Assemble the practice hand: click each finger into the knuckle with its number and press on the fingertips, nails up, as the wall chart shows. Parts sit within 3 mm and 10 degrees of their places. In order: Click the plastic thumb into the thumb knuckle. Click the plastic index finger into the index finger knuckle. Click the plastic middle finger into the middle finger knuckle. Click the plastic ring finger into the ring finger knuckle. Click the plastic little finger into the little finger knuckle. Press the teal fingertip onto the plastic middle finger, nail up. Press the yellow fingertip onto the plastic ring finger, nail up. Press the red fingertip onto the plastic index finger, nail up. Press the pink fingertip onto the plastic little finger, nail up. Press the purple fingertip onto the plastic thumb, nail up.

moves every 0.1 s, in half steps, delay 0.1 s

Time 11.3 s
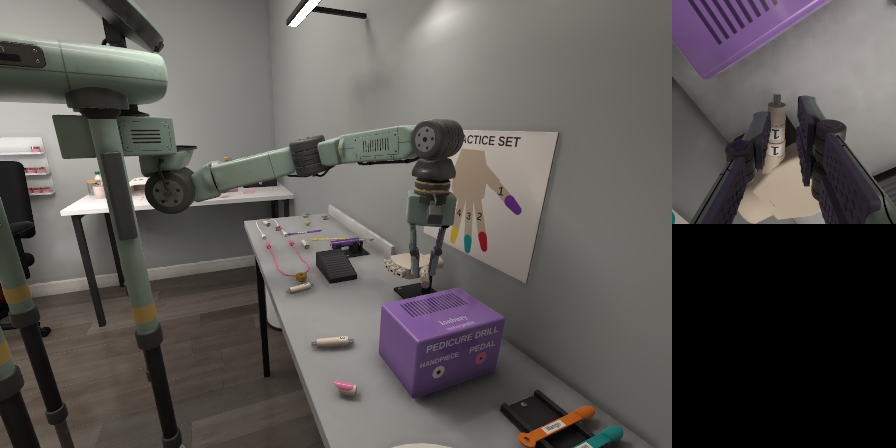C518 R542564395500600501400500507029e483516462

R439494592499426502500
R437500595499412502500e459490613
R442502591499410502500
R442504591499408502500
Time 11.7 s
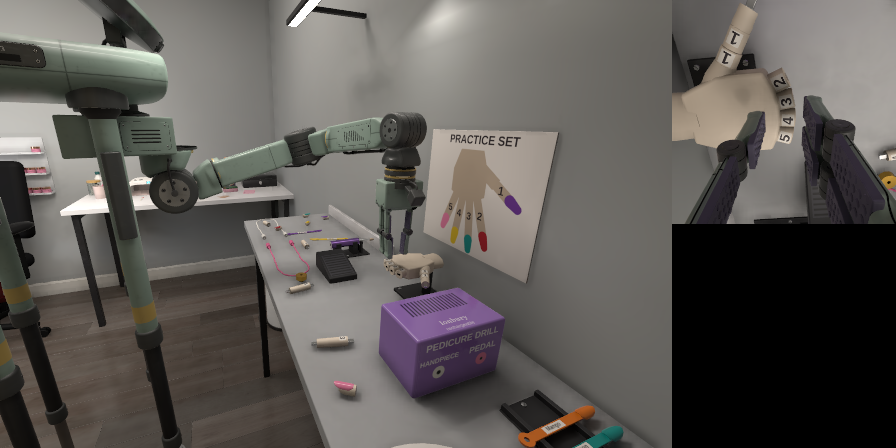C518 R530563412500600500410500457030e474513486

R443504589499408502500
R439504592501406503500
R441504593501408503500
R443504589499410502500e426494574
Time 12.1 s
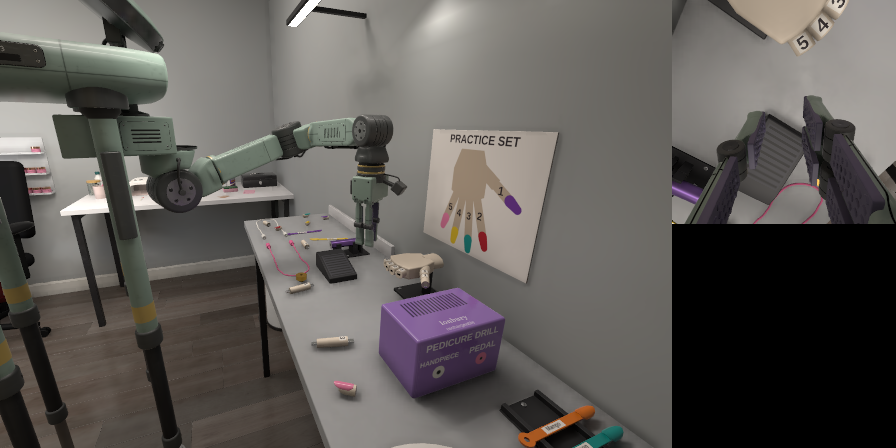C518 R516564434501600500464500407030e459508504

R443504589499410502500e427510573
R440504590501408503500e419500567
R440504590501408503500e411486558
R440502590501406503500e411506558
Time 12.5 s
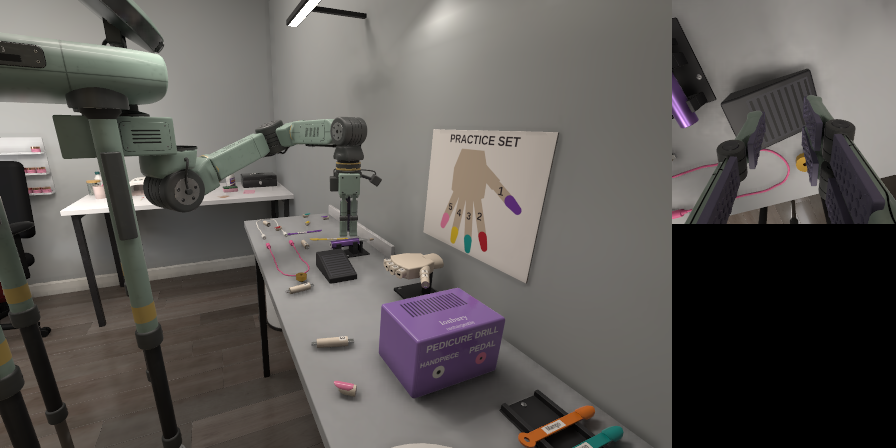C518 R504565453500600500530500405030e442508519

R442502591500408500500e409514552
R443504592500408500500e401500542
R442504591501410503500
R441504588501408503500e395488525
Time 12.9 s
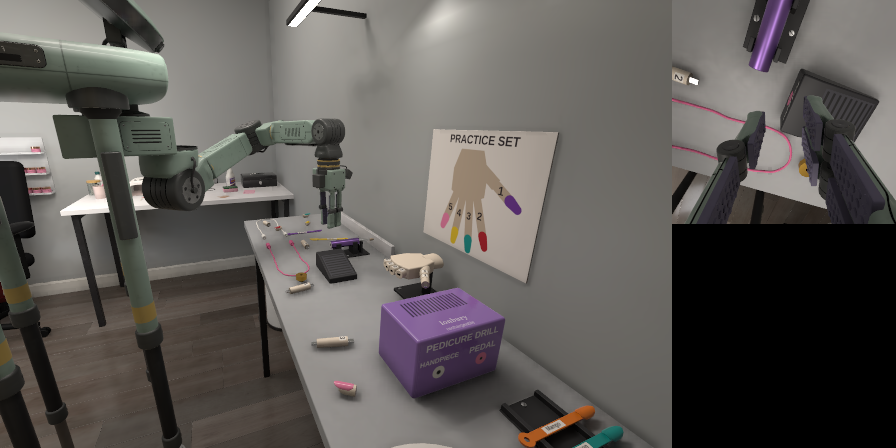C518 R492565472501600500584499445030e420508529

R444506588499410502500e404516526
R443510589500412500500e403520520
R445528586501418503500e407510511
R446546580501424503500e414508503
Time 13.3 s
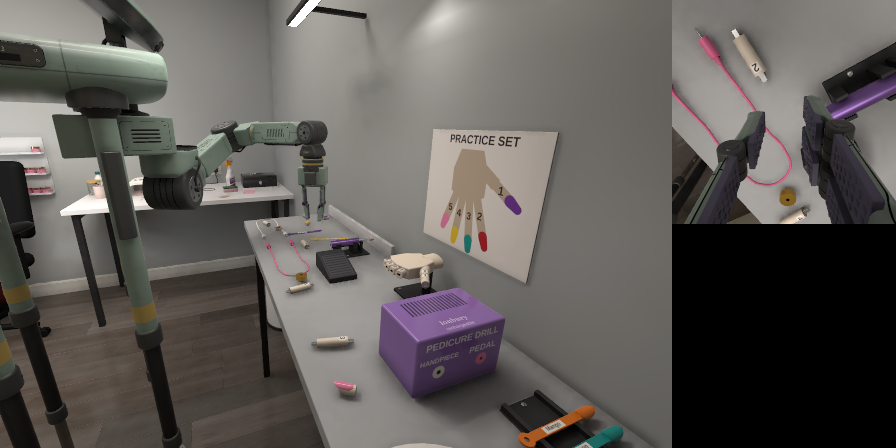C518 R479568491501600499600499507030e399510533

R463562557502446501500
R480566532502468501500
R493554512500486500500
R498536503500496500500
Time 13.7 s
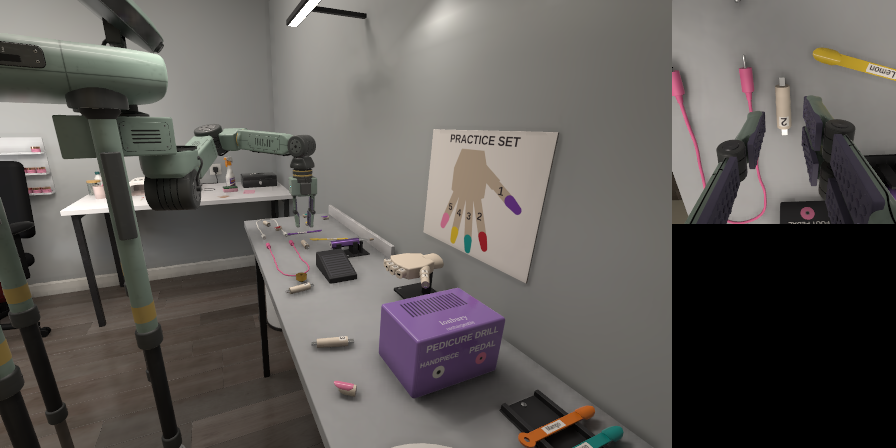C518 R474580499500600500594500535030e390514534

R500518500
hold
hold
hold
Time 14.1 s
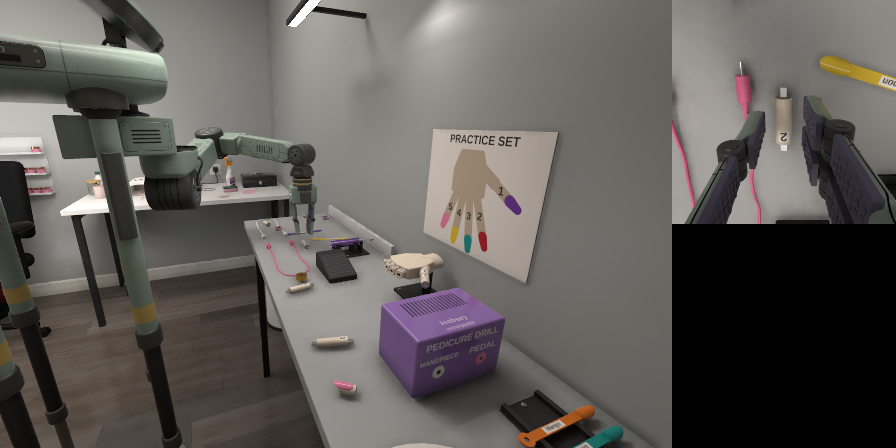C518 R474583500500600500594500535030e391515534

hold
R500512500500500500496
R499526502
R499538502
R500542500
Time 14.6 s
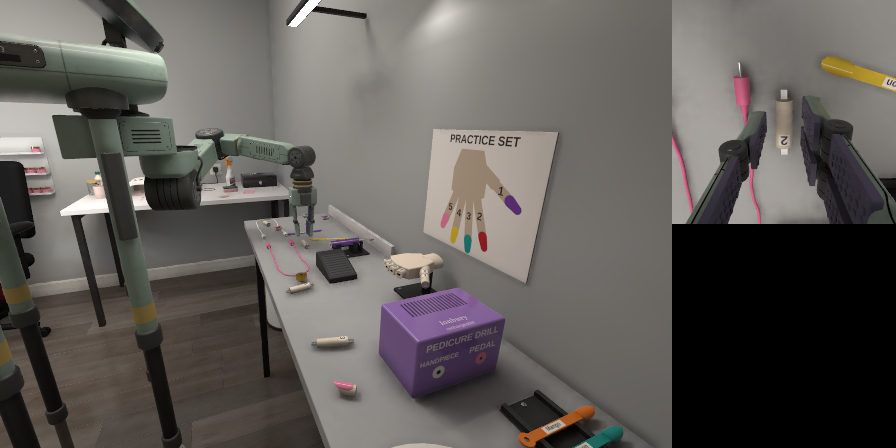C518 R474588500500600500594500535026e391517535

R500536500
R500524500
R500512500
hold
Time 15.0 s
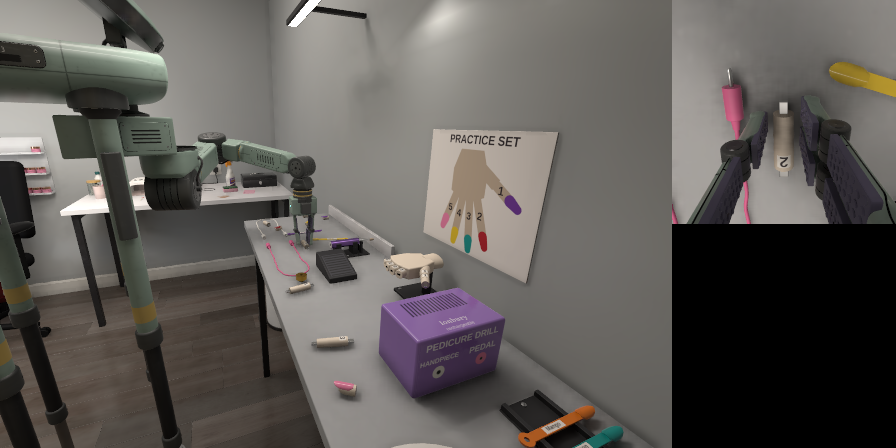C518 R474593500500600500594500535026e392520535

hold
R500498500500498500474
hold
hold
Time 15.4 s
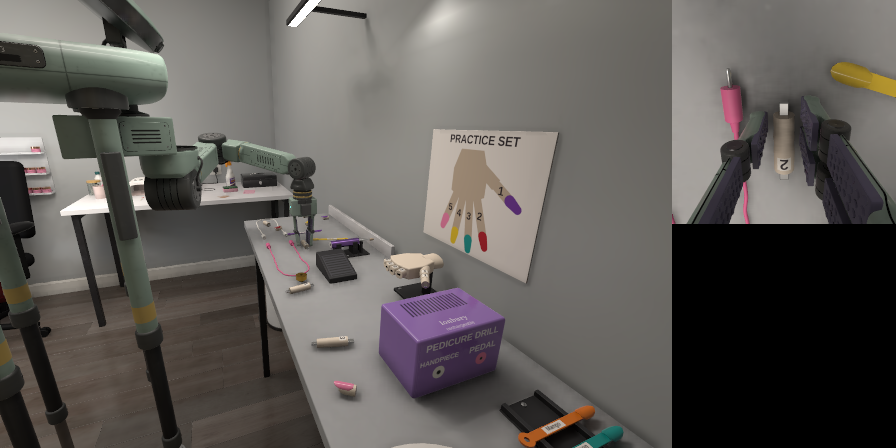C518 R474594500500600500593500536022e392519535

hold
hold
hold
hold
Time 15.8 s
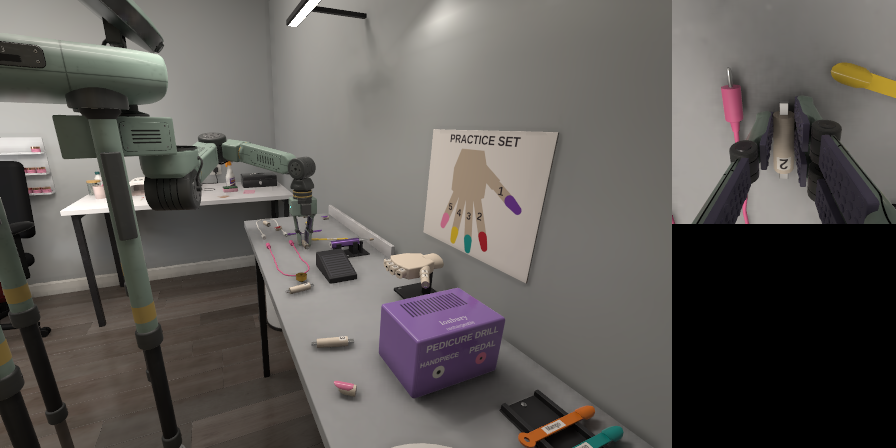C518 R474594500500600500593500536016e392519535

hold
hold
hold
R502484497
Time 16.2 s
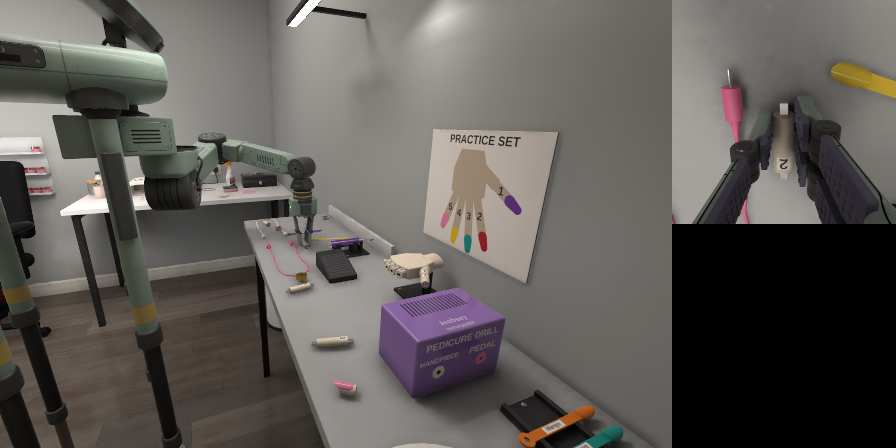C518 R474593500500600500593500536016e392519535

R505462491500504500500
R509436482500518500500e510478495
R512416472500536500500e518474494
R517414461500560500500e532476494
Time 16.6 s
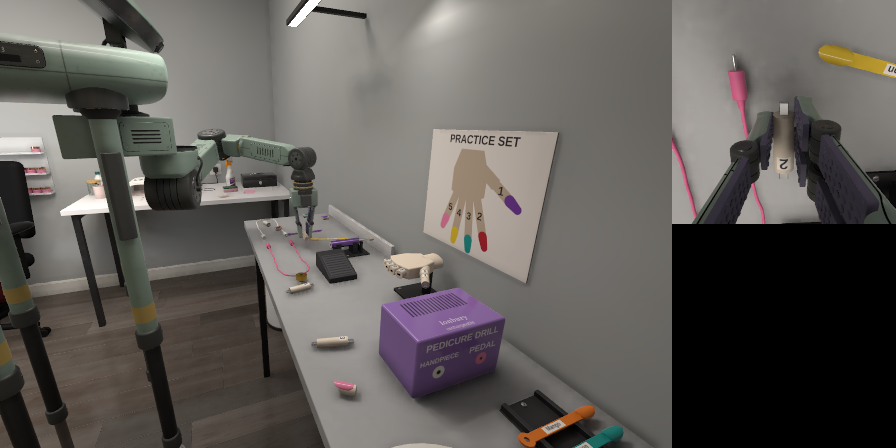C518 R476578495500600500598500518016e393515534

R523422448500580500500e545482495
R526440434500592500500e566498496
R528460428499592502500
R531478423499592502500
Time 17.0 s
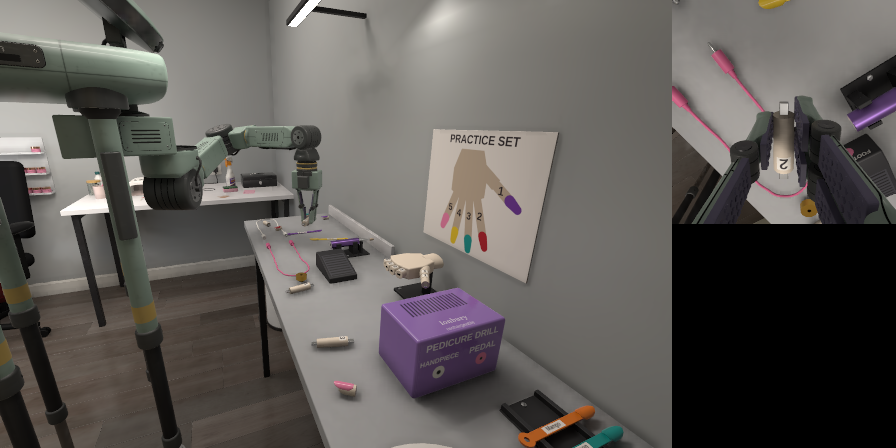C518 R481567483500600500592500461016e406513533

R531490423500592500500
R531498423500590500500
R532500421500592500500
R530500420500592500500e589524477
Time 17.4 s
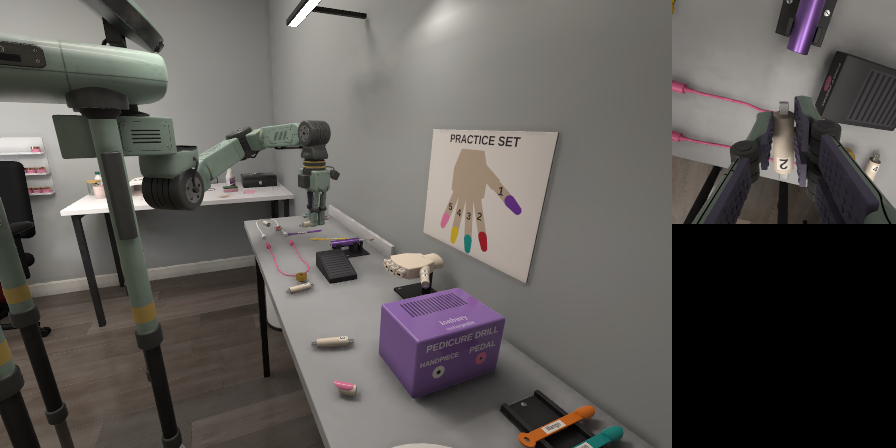C518 R487566467499600501547501412016e424515530

R531500418498594499500
R530500420498592499500
R529500422500590500500
R530500420500592500500e578506454
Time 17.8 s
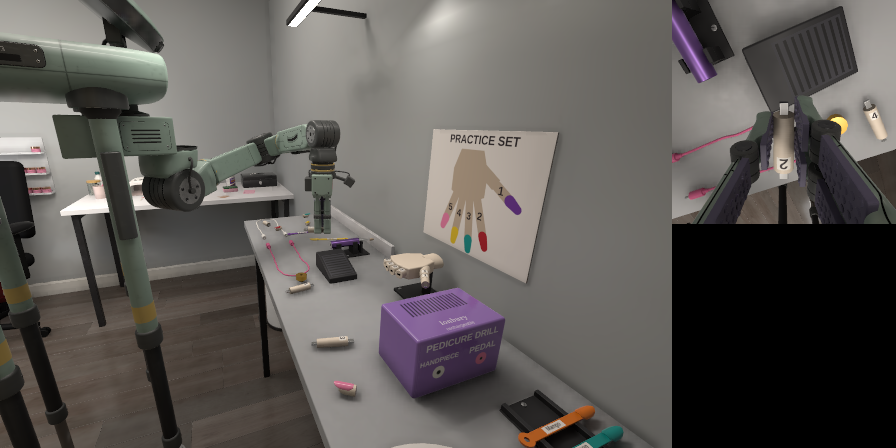C518 R493566449499600501481500402016e443520522

R533500419498592499500e566486449
R532500421498592499500e563488447
R529500422498592499500e565502444
R530500420498592499500e567518440
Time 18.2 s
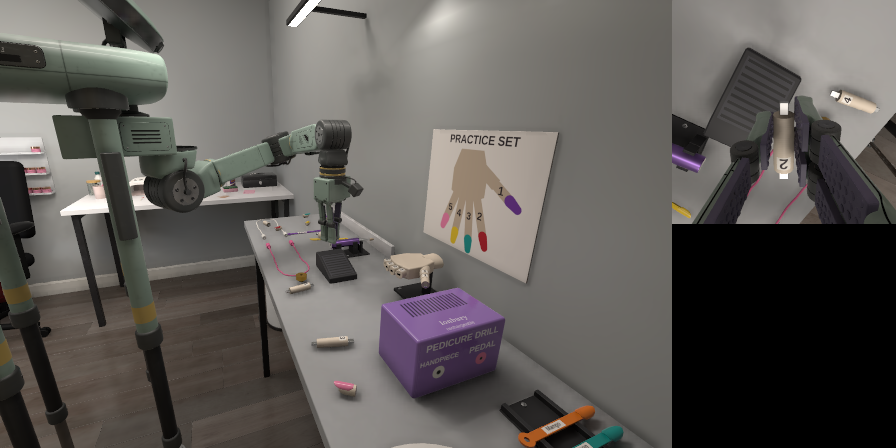C518 R501566430499600500418500443016e458518510

R530500420500592500500
R530500420501592498500e557506434
R531500423499590497500e544486436
R531500423498592499500e541488434
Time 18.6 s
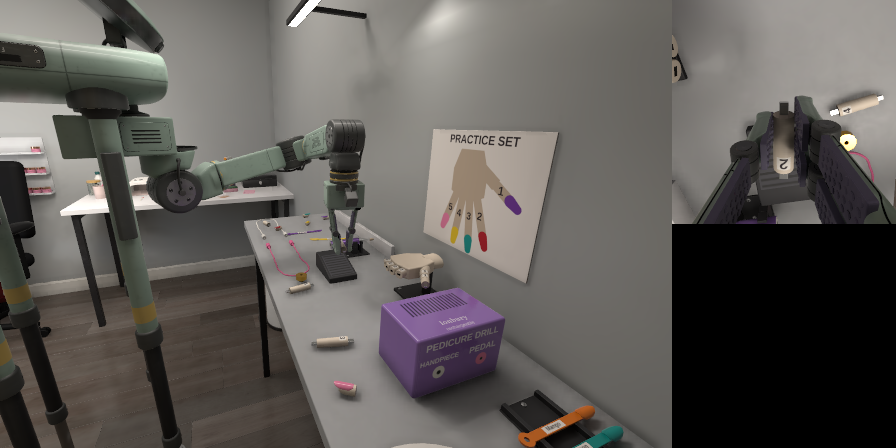C518 R508566413500600501400500507016e470519496

R532502421498592499500
R540508416498588499500
R548514414500584500500
R553522429501564498500
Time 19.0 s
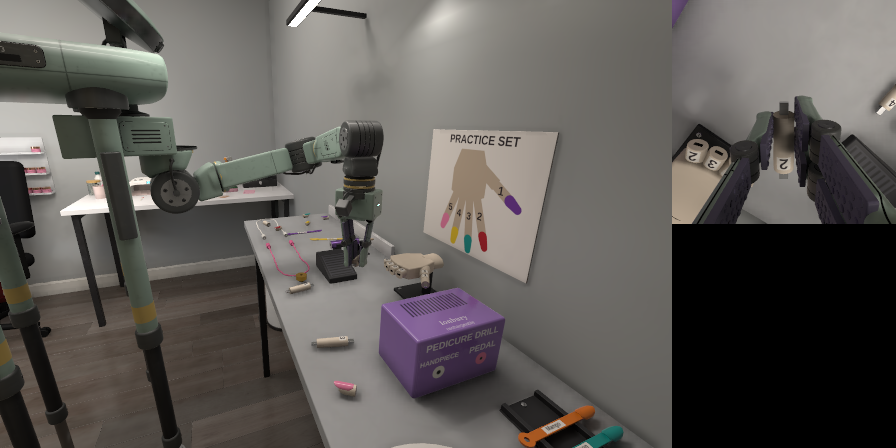C518 R516568395499600501423499564016e479521478

R551528452499540497500
R540524473498520499500
R528520489498506499500
R515510498
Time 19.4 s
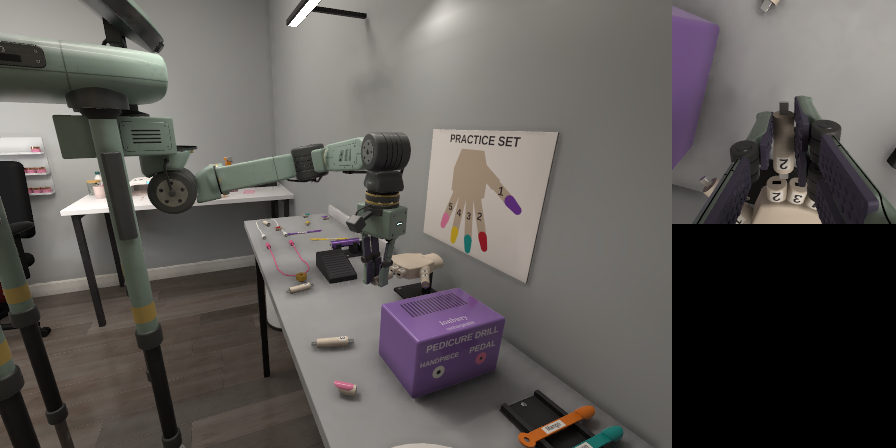C518 R524573390500600500433500574016e483525469

R506504501
hold
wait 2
R501498503
R504498505500502500500
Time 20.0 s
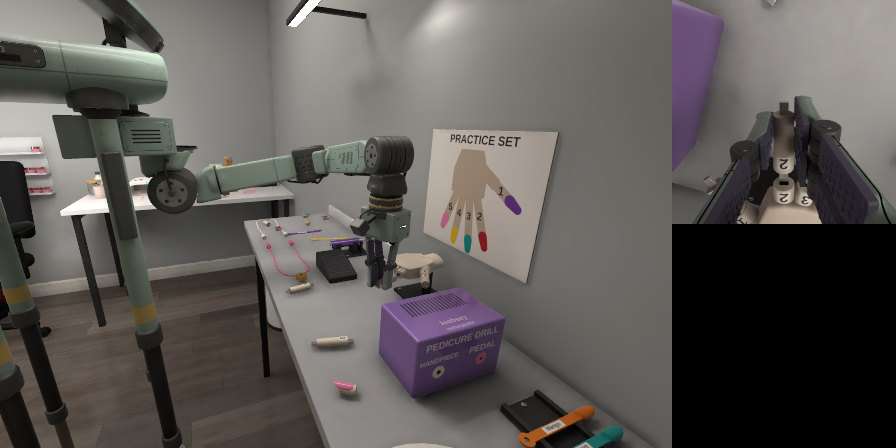C518 R524573390500600500433500574016e483525469

R507500507
R507500507
R507500507
R507500507
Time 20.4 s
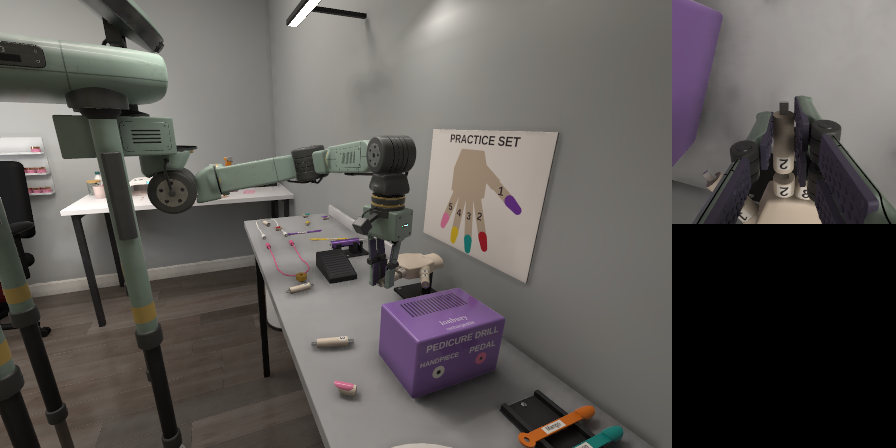C518 R526573392500600500433500574016e483525470

R509500508
R509500508
R507500507
R507500507
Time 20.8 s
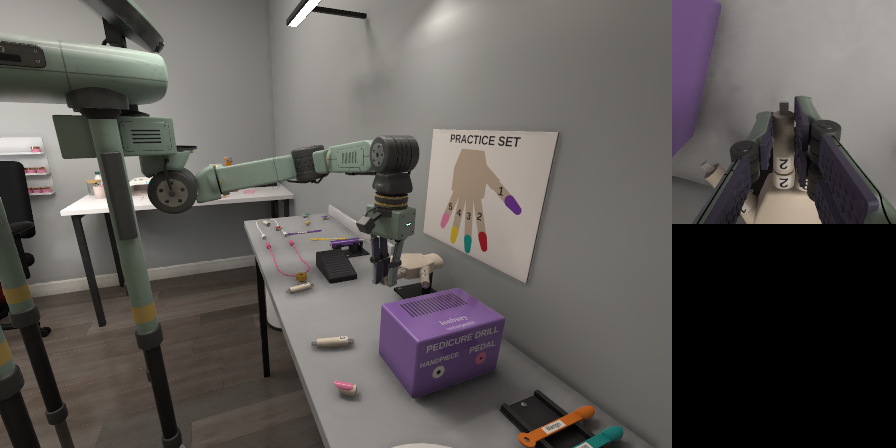C518 R527573393500600500433500574016e483525470

R511500509
R513500513
R517500515
R520500517
